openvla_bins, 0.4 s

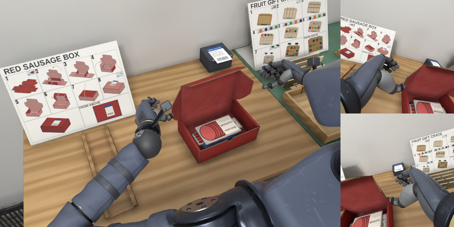R 331 -122 954, -76 32 56, 6 -83 56, 50, tips 15 14 124, 21 79 125, 4 79 125, -12 79 122, -27 81 110. L -23 -13 875, 52 -8 85, 71 59 -38, 50, tips 15 -14 125, 21 -79 125, 4 -79 125, -13 -79 121, -28 -82 109. Base. Camera 832, -4 -67 -74

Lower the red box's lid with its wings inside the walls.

131 121 131 135 99 81 134 128 128 128 128 128 128 128 128 128 128 128 128 128 128 128 121 124 129 130 155 177 133 128 128 128 128 128 128 128 128 128 128 128 128 128 128 128 128 128 128
